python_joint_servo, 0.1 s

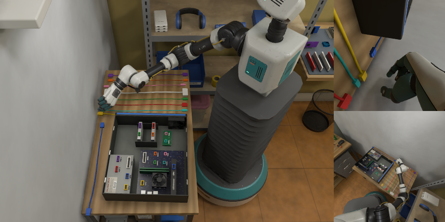R joints 10 44 90 40 -33 -61, 567 -531 76, 58 -57 -58, 72 69 3, 13, tips 15 27 124, 15 67 126, 6 44 74, -10 40 66, -21 39 59. Torso joints 325. Base. Camera 942 329 1215, -42 -42 -81, -71 71 0
arm.servo_j([0.167, 0.773, 1.570, 0.698, -0.577, -1.060])
arm.gripper.move(0.013)
arm.move_thumb(0.015, 0.027, 0.124)
arm.move_index(0.015, 0.067, 0.126)
arm.move_middle(0.006, 0.044, 0.074)
arm.move_ring(-0.010, 0.040, 0.066)
arm.move_little(-0.021, 0.039, 0.059)
torso.move(0.325)
base.move(0.000, 0.000, 0.000)

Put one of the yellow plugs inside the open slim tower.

arm.servo_j([0.168, 0.764, 1.563, 0.696, -0.574, -1.069])
